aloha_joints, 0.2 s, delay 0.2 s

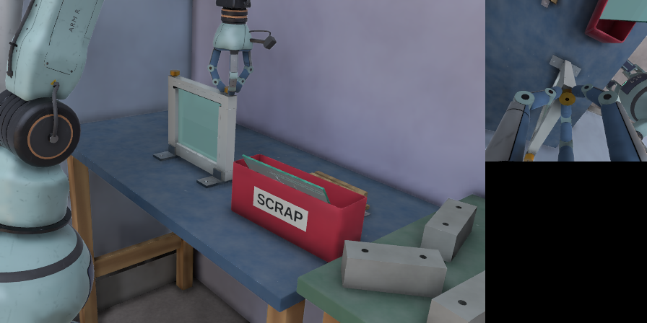R joints -22 4 97 -4 68 -168, 406 153 241, 0 1 -100, -98 -18 0, 21, tips 0 -16 146, 16 10 146, -17 10 145. Torso joints 146. Base. Camera -85 -907 512, 42 83 -36, 90 -43 5
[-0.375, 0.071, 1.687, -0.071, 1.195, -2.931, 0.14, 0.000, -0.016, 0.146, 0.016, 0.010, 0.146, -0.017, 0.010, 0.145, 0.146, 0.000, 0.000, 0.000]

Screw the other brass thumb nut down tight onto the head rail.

[-0.376, 0.064, 1.697, -0.076, 1.188, -2.110, 0.04, 0.000, -0.008, 0.142, 0.004, 0.004, 0.140, -0.003, 0.004, 0.139, 0.146, 0.000, 0.000, 0.000]
